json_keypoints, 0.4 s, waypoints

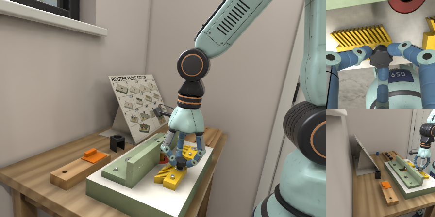R 249 6 62, 0 0 -100, -69 -72 0, 29, tips 0 -22 145, 21 7 145, -16 15 145. Base. Camera 167 481 312, 29 -93 -23, -94 -32 10
{"arm": {"points": [248.8, 6.2, 181.7, 266.0, 23.8, 61.8, 232.3, -11.3, 61.7], "thumb": [0.0, -22.5, 145.3], "index": [21.4, 7.0, 145.2], "middle": [-16.3, 14.9, 145.1]}, "base": [0.0, 0.0, 0.000]}

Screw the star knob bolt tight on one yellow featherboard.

{"arm": {"points": [248.8, 6.2, 181.7, 260.8, 19.1, 61.7, 237.6, -6.7, 61.7], "thumb": [1.0, 0.5, 133.3], "index": [-12.8, 2.4, 126.2], "middle": [2.9, -15.7, 125.2]}, "base": [0.2, 0.3, 0.000]}
